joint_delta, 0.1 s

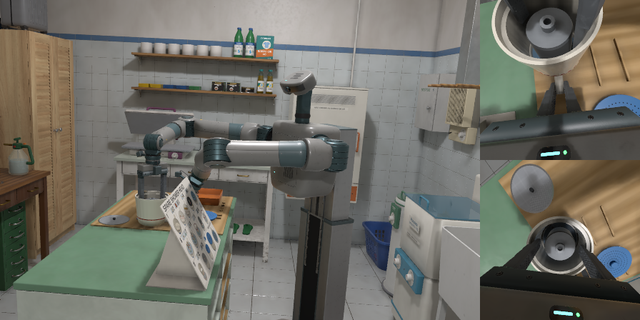R joints 95 51 -100 103 -89 83 121, 603 -320 117, 0 0 -100, -94 -34 0, 100. L joints 92 -15 -114 92 -121 62 -91, 524 -271 27, 40 -24 -88, -53 -85 0, 20. Torso joints 735. Base. Camera 1065 1411 640, -45 -87 -18, -89 45 5

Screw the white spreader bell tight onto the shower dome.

R495501505503494500803503 L500500500500499498499480 B500500500
